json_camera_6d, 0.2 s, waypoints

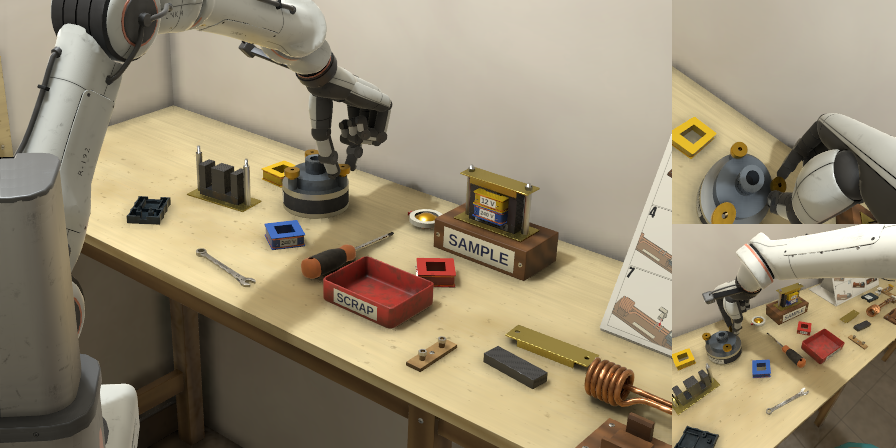R 11 -101 1856, 0 90 43, 69 -31 66, 7, tips 22 47 177, 22 88 178, 9 62 98, -14 57 87, -30 57 78. Base. Camera 799, 1 -90 -43
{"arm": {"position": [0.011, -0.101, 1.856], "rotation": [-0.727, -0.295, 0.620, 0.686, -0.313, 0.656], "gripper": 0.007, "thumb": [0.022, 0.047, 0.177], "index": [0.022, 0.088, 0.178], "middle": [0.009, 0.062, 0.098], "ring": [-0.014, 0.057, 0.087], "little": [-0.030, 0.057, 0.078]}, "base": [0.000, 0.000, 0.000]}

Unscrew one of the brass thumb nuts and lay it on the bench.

{"arm": {"position": [0.012, -0.102, 1.855], "rotation": [-0.849, -0.233, 0.473, 0.528, -0.371, 0.764], "gripper": 0.000, "thumb": [0.022, 0.059, 0.173], "index": [0.024, 0.076, 0.175], "middle": [0.009, 0.062, 0.094], "ring": [-0.015, 0.058, 0.083], "little": [-0.030, 0.058, 0.075]}, "base": [0.000, 0.000, 0.000]}
